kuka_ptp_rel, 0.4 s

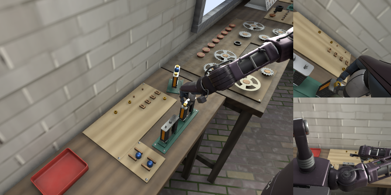R joints 109 70 -125 133 44 -65 85, 436 -243 974, 0 0 -100, 99 -15 0, 2, tips 12 29 105, 15 50 107, 5 38 59, -8 35 52, -18 34 47. Torso joints 695. Base. Camera 223 276 1536, 44 -56 -70, -79 -62 1

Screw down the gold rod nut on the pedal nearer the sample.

GRIP(8.4)
SET_thumb({thumb_x -1.7, thumb_y -15.2, thumb_z 2.5})
SET_index({index_x -3.1, index_y 15.3, index_z 2.5})
